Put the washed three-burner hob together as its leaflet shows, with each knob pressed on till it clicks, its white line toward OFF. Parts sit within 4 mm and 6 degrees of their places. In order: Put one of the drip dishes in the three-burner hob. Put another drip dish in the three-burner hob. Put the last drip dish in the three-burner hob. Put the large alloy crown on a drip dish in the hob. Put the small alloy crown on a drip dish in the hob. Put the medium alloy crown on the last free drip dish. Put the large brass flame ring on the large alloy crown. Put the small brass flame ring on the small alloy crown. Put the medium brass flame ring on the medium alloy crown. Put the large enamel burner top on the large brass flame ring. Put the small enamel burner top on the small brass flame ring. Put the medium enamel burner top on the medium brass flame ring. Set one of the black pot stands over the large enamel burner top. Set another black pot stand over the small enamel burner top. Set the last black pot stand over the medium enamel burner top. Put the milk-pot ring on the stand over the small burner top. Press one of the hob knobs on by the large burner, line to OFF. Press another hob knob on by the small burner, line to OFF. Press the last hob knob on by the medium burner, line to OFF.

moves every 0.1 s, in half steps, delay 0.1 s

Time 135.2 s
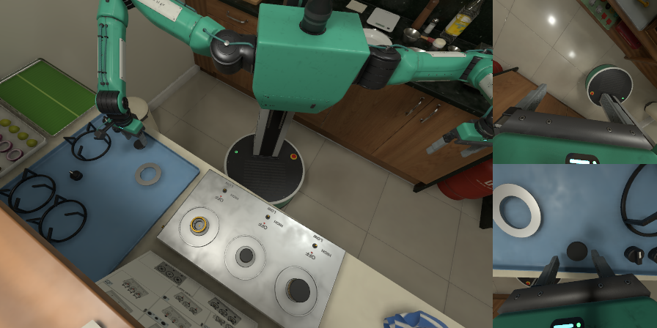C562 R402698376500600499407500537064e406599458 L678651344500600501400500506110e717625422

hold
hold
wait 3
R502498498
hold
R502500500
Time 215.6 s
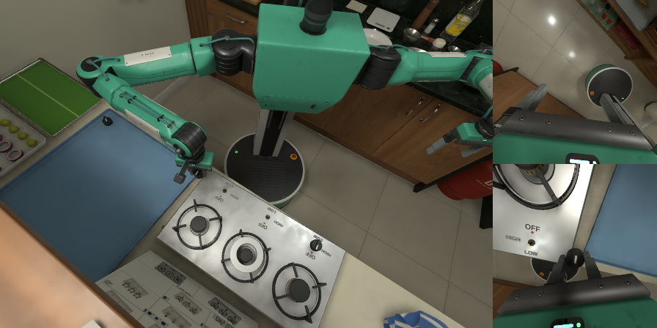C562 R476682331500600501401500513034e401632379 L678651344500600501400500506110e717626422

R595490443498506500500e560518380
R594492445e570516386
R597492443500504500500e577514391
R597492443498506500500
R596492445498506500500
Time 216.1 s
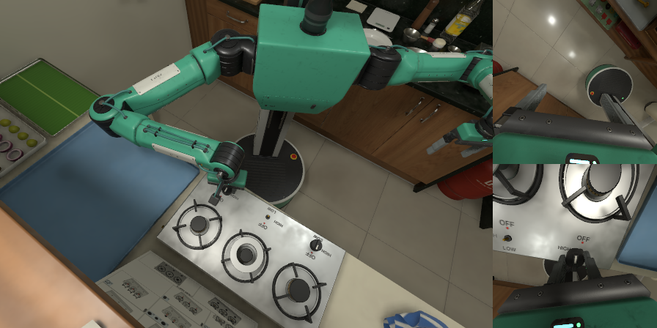C562 R502679315499600501402499518034e420636349 L678651344500600501400500506110e717626423

R596494445498504498500
R592494444498504498500
R581494451498504500500
R570494459498504500500
R549496472e550492468
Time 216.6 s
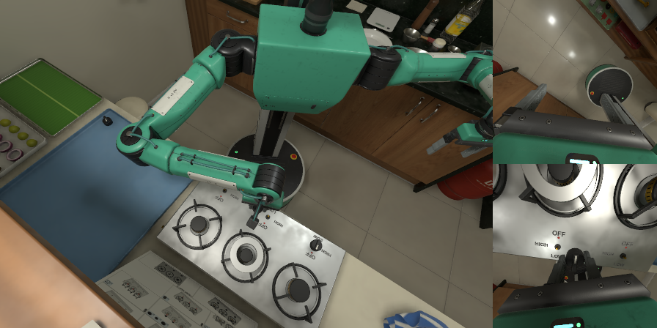C562 R526678301500600500402499522034e441637331 L678651344500600501400500506110e717626423

R531496483498502500500
R513496492
R504498499
R498498502500500498500
hold
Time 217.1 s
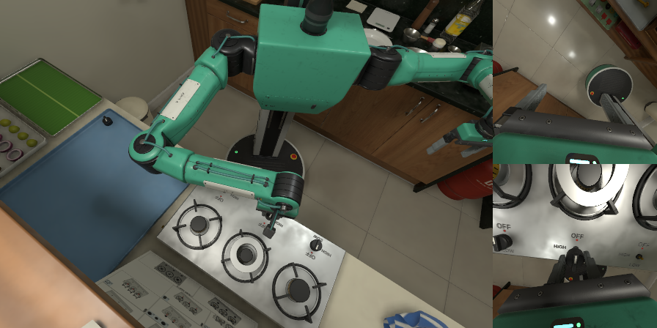C562 R532678297500600500403500523034e446636329 L678651344500600501400500506110e717626423

R497502504
R499526508
R500550514
R498546514
R499526506
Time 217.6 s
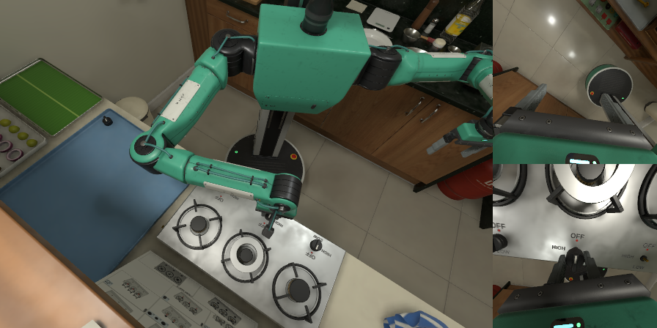C562 R532685299500600500403500523034e445640330 L678651344500600501400500506110e717626423

R500516502
R500514502
R498514502
R498516502
R498516502
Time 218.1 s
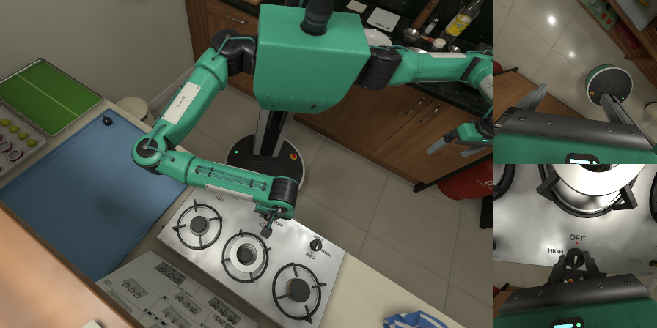C562 R532689299500600500403500523034e445642330 L678651344500600501400500506110e717626423

R498516502
R498520502
R498524502
hold
hold
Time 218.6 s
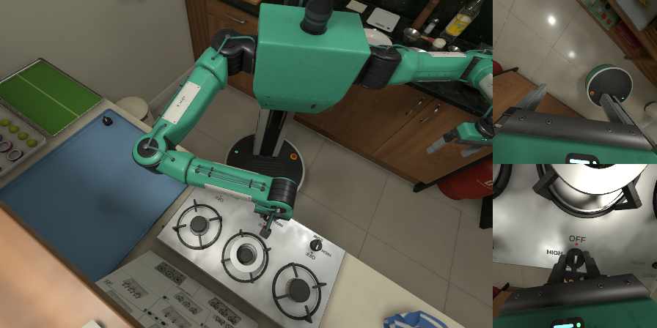C562 R532690299501600500403501523034e445643330 L678651344500600501400500506110e717625422

R498512502
R498502502
R498498502
R498494502
hold
hold
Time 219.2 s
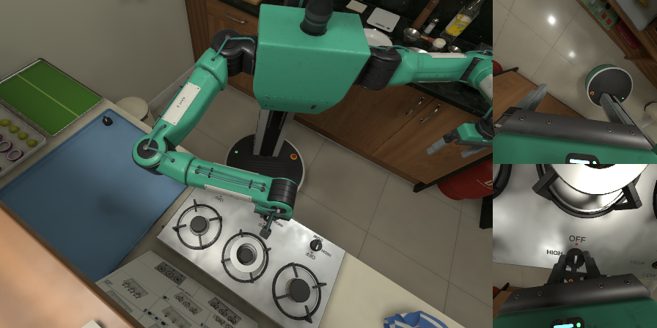C562 R532690299501600500403501524034e445643330 L678651344500600501400500506110e717626423

R497498504
hold
R497498504500500500500
hold
R498498502
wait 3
R498498502500500500515
hold
hold
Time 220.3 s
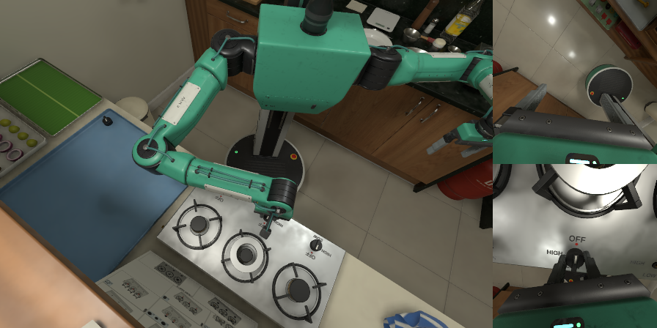C562 R532690299501600500403501524048e445643331 L678651344500600501400500506110e717626423

hold
R499496504
R500482502
R497464504
R489446508
R470442519500498500500
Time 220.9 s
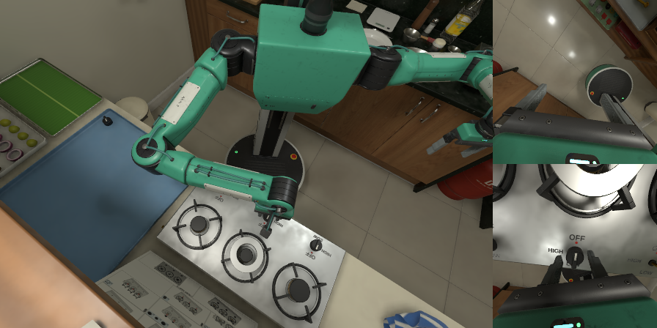C562 R532685299501600500403501523049e444640330 L678651344500600501400500506110e717626423

R443454537500496500500
R419472551500496500500
R407488560500496500500
R405498561500496500500
R405506559502496500500e414492581
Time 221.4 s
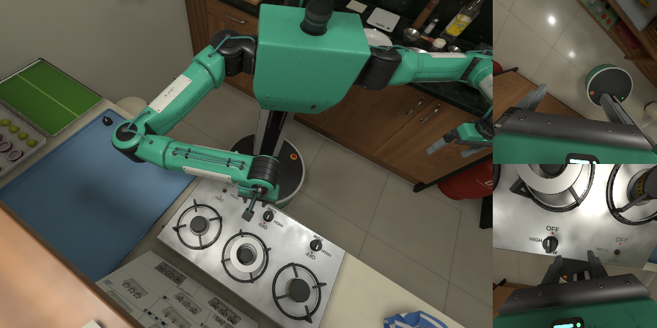C562 R514677310501600499402501520049e425637344 L678651344500600501400500506110e717626423

R405510559502494500500
R403508559
R403508557502496500500
R402508555502496500500
R402510555500494502500
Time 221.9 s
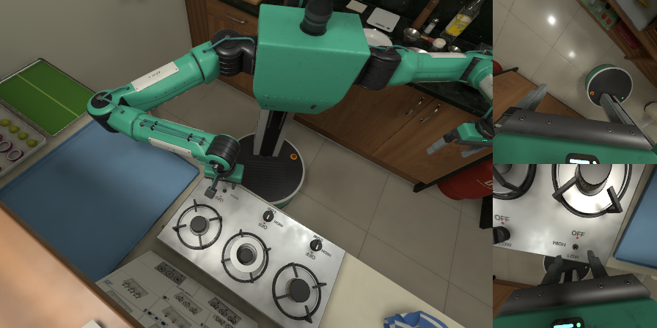C562 R489679325501600500401501516049e405634370 L678651344500600501400500506110e717626423

R402508555
R404508553502496500500
R402508553502496500500
R402510551500496500500
R402508551500496500500
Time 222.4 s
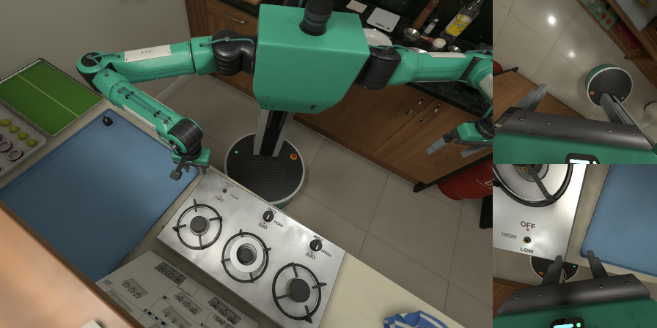C562 R463682339500600500401500512049e394626405 L678651344500600501400500506110e717626422

R402508553500496500500
R402508553500496500500
R402508551500494500500
R402508553e519464605
R404508553500496502500
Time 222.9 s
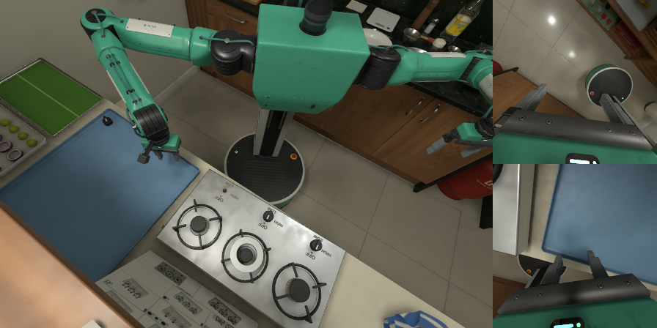C562 R437684352500600500400501507049e396614437 L678651344500600501400500506110e717626422

R406508555500496502500
R405510557502496500500
R405508557500496500500
R407508558500496500500e530478564
R409508560500496502500e529484556
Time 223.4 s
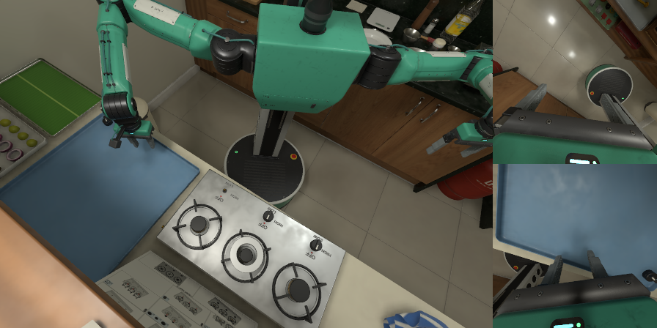C562 R412687366500600500400500503049e404606457 L678651344500600501400500506110e717625422

R411508562500494502500e528486549
R410508564e527486545
R412508565500496500500e524490538
R412508567500496500500e521492532
R414508569500494500500e518494525
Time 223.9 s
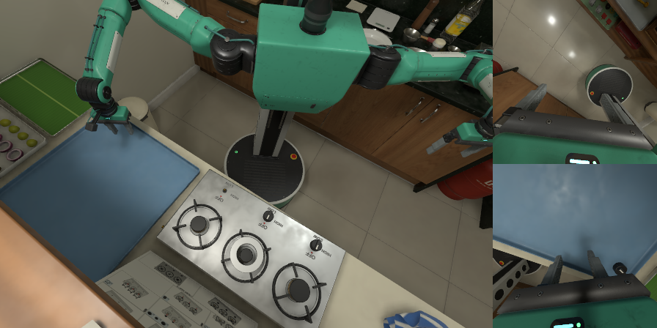C562 R388689382500600499400500499049e410603468 L678651344500600501400500506110e717625422

R414508569e515498521
R418508568502496502500e513504520
R427506561502496502500
R441506551
R455504537500498500500
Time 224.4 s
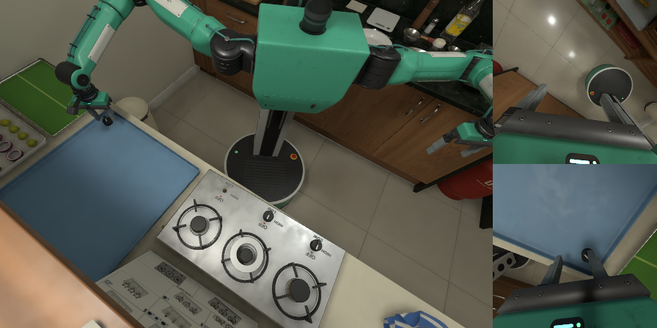C562 R367691399500600500400500495049e413604473 L678651344500600501400500506110e717626422

R472502524
R486500512
R497500504500500502500
hold
hold
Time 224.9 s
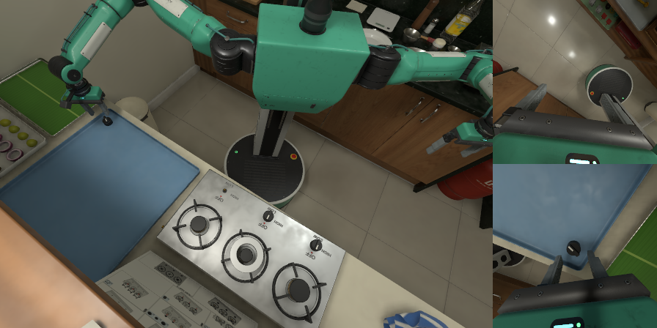C562 R361692403500600500400500494049e413604473 L678651344500600501400500506110e717626422

R504520503
R505544505
R503556505
R502552502
R502536500
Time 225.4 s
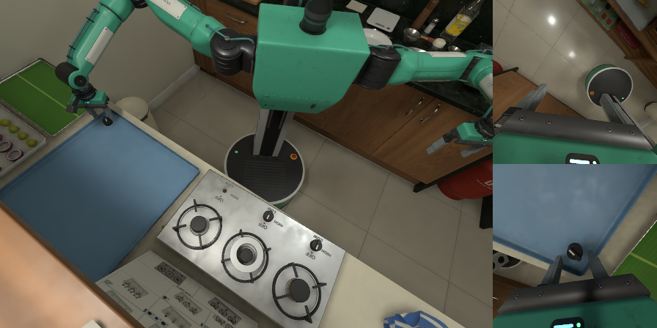C562 R362701404500600500400500494049e412606471 L678651344500600501400500506110e717626422

R502520500
hold
hold
hold
R500498502500500500460
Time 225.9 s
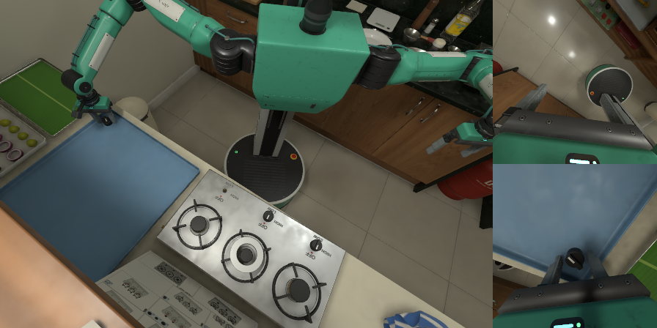C562 R362705404500600500400500494049e411607470 L678651344500600501400500506110e717626422

R500500502500500500460
R500500500500500500461
hold
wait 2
R504486501
R509472497500502500500e507498509
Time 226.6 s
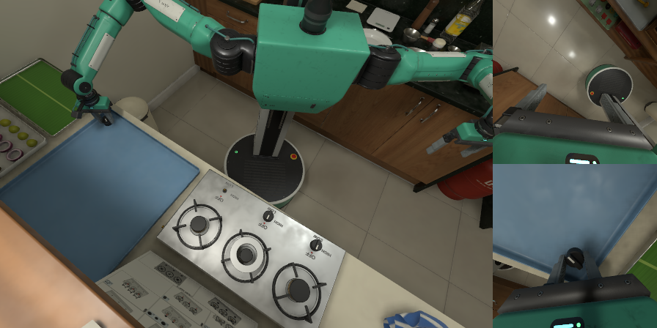C562 R362705404500600500400500494035e411606470 L678651344500600501400500506110e717626422

R520458487500506500500e509490510
R539452474500510500500e509484508
R561456459500516500500e507484505
R578464448500520500500e501488496
R586474443500522498500e495492491
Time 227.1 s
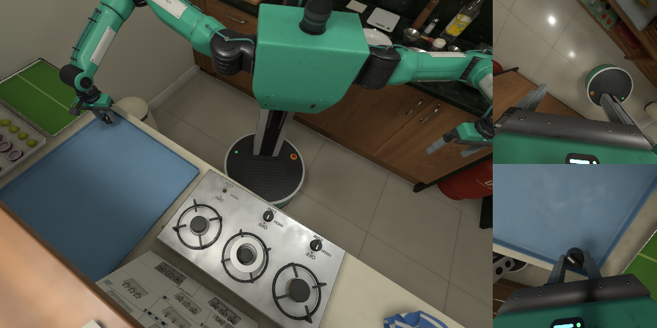C562 R372695397499600500400499504035e413603472 L678651344500600501400500506110e717626422

R589482442500522498500e490496484
R589486440500524500500e486500477
R591486440500524500500e482502473
R591486442500524500500e479506468
R591486442498524498500e476514462
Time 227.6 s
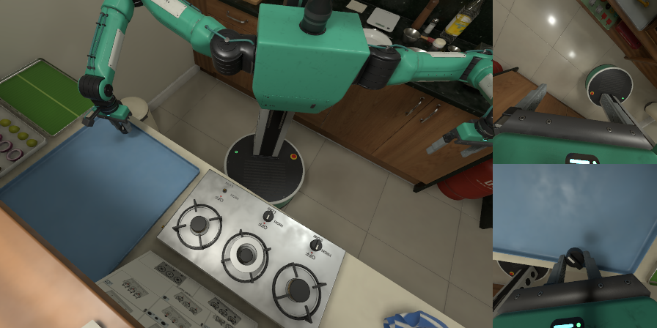C562 R396690381499600501403499525035e409603466 L678651344500600501400500506110e717626422

R589486442498524498500
R589486442500522500500
R590486444500522500500
R591486442500524500500
R591486442500524500500e464538423
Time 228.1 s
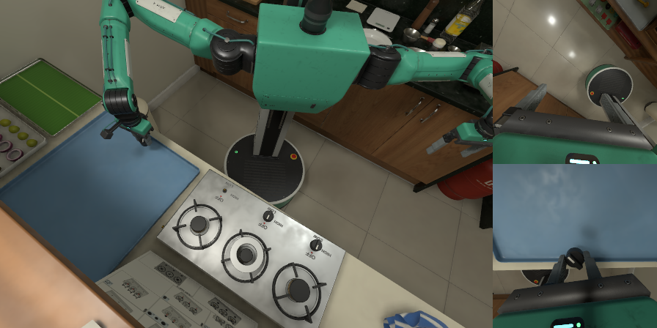C562 R420687366499600501411499545035e401607451 L678651344500600501400500506110e717625422

R592486444500524500500e468544414
R590486444498524500500
R592488446500524498500
R592484444498524500500
R592486444498522500500
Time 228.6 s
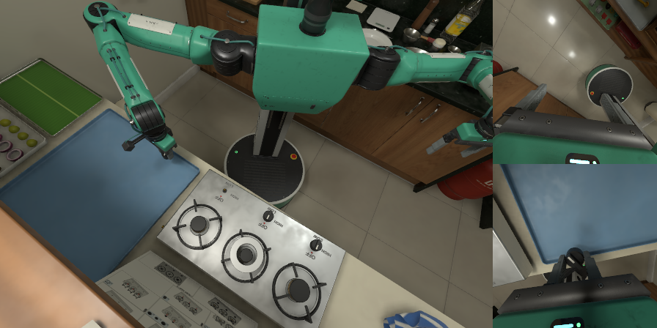C562 R444684351500600501423499563035e394619425 L678651344500600501400500506110e717626422

R592486444500522500500
R590486444500524500500e505540369
R590486446498524500500e520532369
R592486446498524500500e530528367
R594486449500524500500e540532367
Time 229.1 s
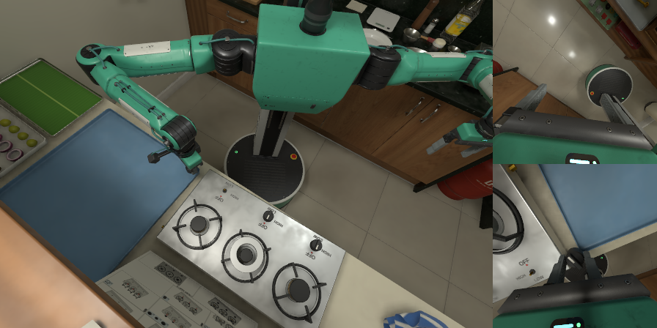C562 R468680336500600501438499578035e397630390 L678651344500600501400500506110e717625422

R590486448500522500500e547530376
R581488453500520500500e546518394
R567490460498518500500e545512414
R549490474498514500500
R533494483498508498500
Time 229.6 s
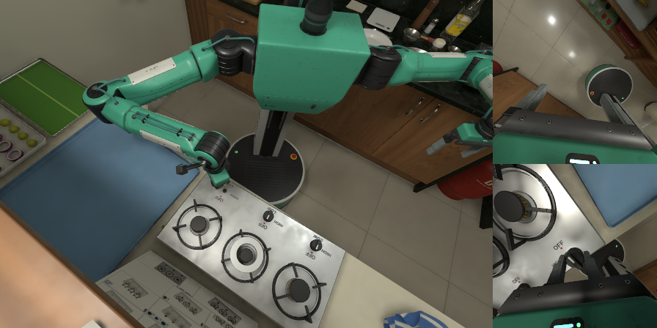C562 R490677323499600501454499589035e409634364 L678651344500600501400500506110e717626423

R515496492
hold
R498498502500500500500
hold
R500504502
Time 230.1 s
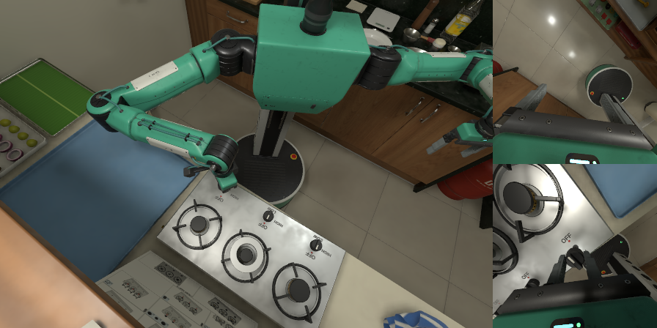C562 R493677321500600501456499590035e410635362 L678651344500600501400500506110e717626423

R503530507500500502500
R505554509
R503548507
R501528504
R499516504
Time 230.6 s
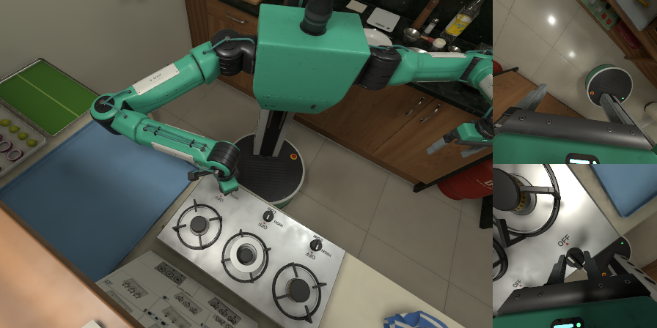C562 R494686322499600501456499590035e411639362 L678651344500600501400500506110e717626423

R500514502
R498514502
R498516502
R498516502
R498518502
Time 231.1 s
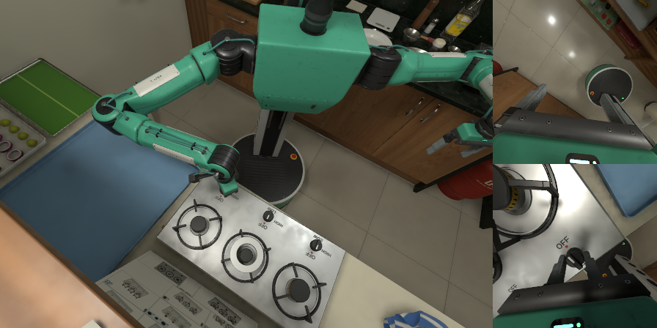C562 R494690322499600500456500590035e410640363 L678651344500600501400500506110e717626423

R498522502
R498524502
R497526504
hold
hold
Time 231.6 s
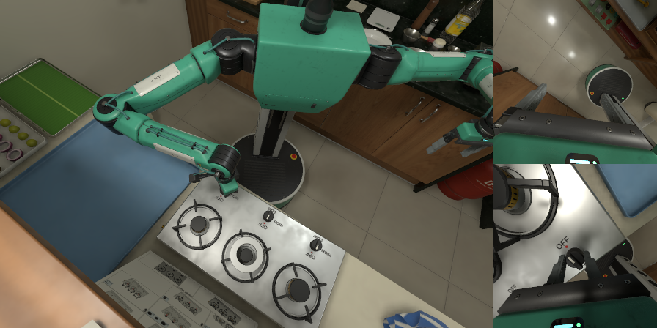C562 R494690322499600500456500590035e411641363 L678651344500600501400500506110e717625422

hold
R497512504
R497504504
R498500502
R498496502
hold
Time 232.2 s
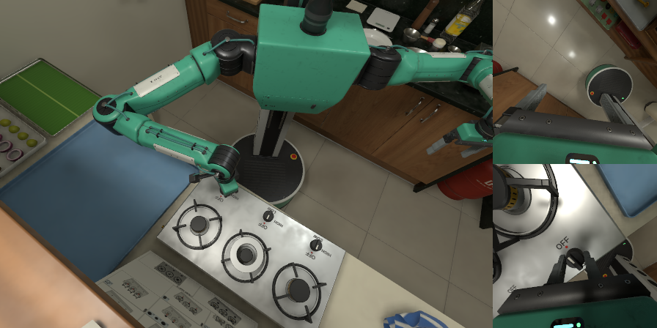C562 R494690322499600500456500590035e411641363 L678651344500600501400500506110e717626422

hold
R500498502500500500500
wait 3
R500498502500500500515
hold
hold
R498500502
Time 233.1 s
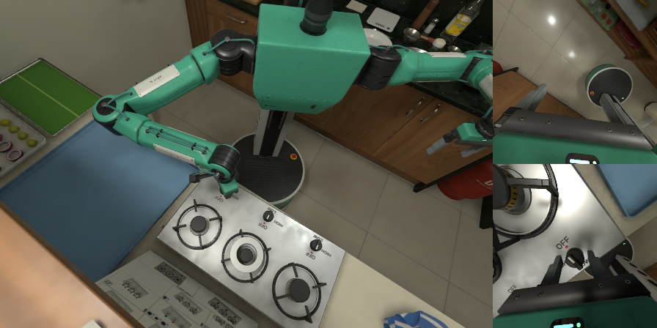C562 R494690322499600500456500590050e411641363 L678651344500600501400500506110e717626423

R498494502
R497482504
R499466504
R500448502
R498432510500500500520
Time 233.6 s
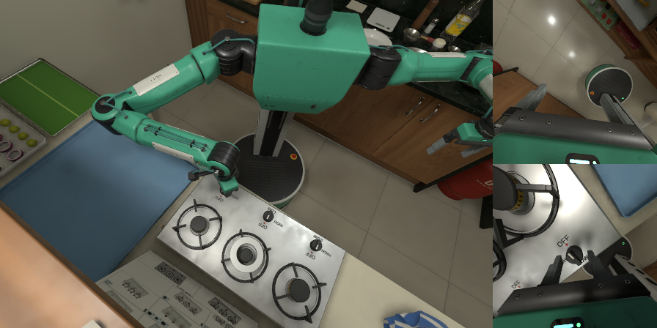C562 R494684322499600500456500590050e410638362 L678651344500600501400500506110e717626423

R497422528
R496422548
R495428564
R495438570502502500500
R495446566
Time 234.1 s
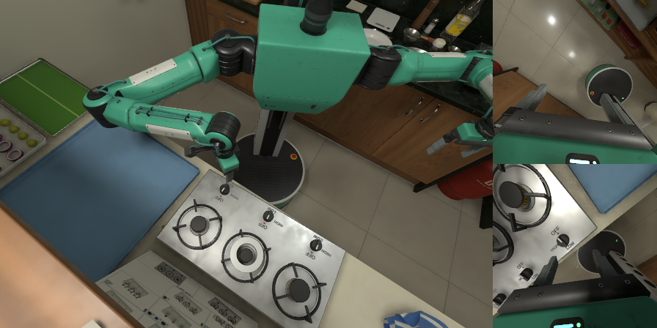C562 R493665335499600500456500590070e408630364 L678651344500600501400500506110e717626423

R495456554
R498470538
R498482526
R498492512
hold
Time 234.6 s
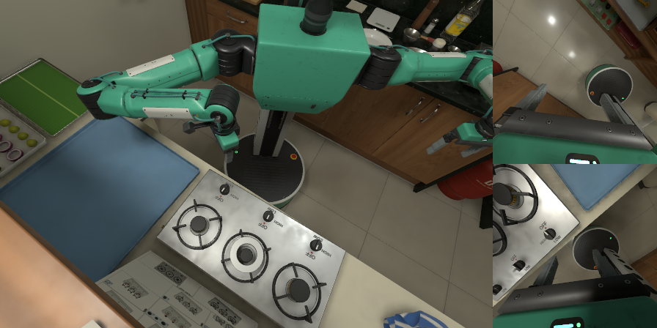C562 R492657344499600500457499590070e406627366 L678651344500600501400500506110e717626422

R500498502
hold
hold
hold
hold
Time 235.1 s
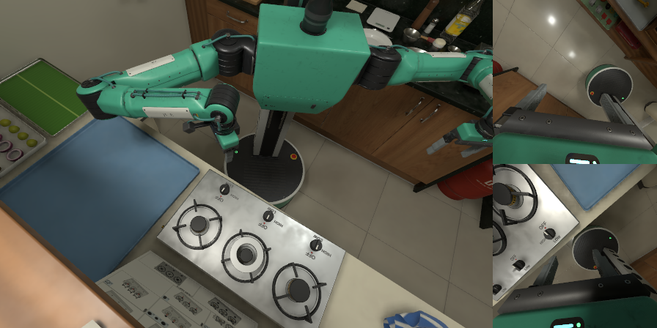C562 R492657344499600501457499590070e406627366 L678651344500600501400500506110e717626422

hold
hold
hold
hold
hold
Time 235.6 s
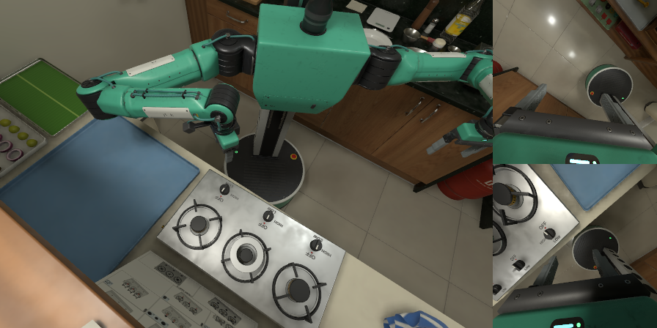C562 R492657343499600501457499590070e406627366 L678651344500600501400500506110e717626423

done
